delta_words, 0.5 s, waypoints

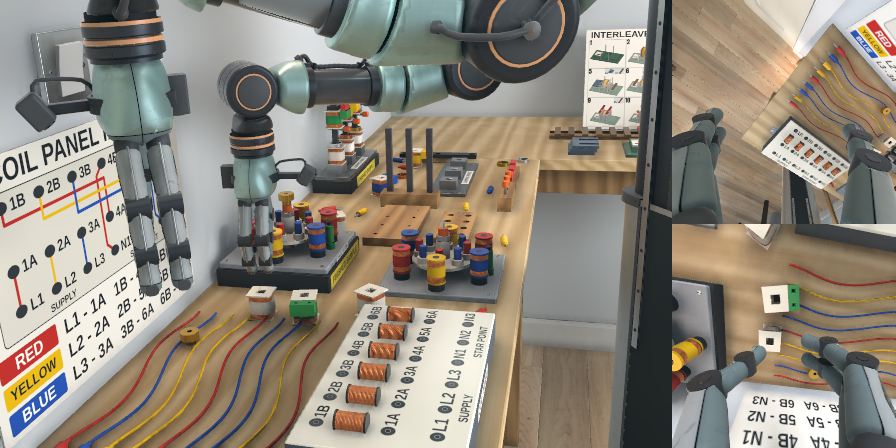R -124 382 993, 0 100 0, -8 0 -100, 38, tips 0 -28 145, 12 26 146, -12 27 147. L -161 206 581, 0 100 0, -34 0 94, 126, tips 0 75 145, 12 -74 147, -12 -74 147. Base. Camera 1288, -2 32 95, 100 5 0

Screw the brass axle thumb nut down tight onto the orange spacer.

R left 79 down 27 near 34 tipaway 0 close 1t500500500i500501500m500500500 L left 2 down 1 tipaway 0 B499500500
